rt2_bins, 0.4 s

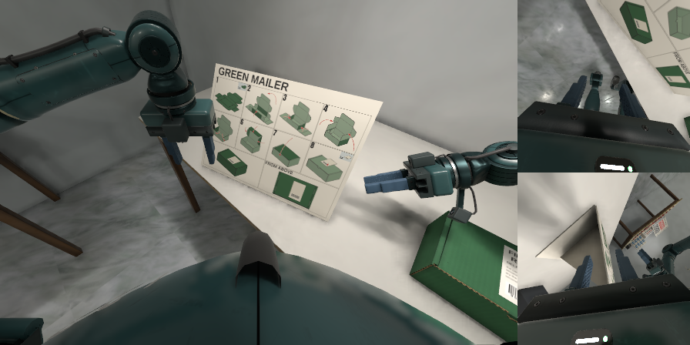R 378 -252 121, 17 85 -49, -77 42 47, 42. L 405 135 179, 0 0 -100, 1 -100 0, 60. Base. Head 0 49. Camera 108 0 469, 66 0 -75, 0 -100 0

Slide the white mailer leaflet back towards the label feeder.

0 104 110 175 128 128 128 106 128 128 128 128 128 128 117 128 128 128 128 128
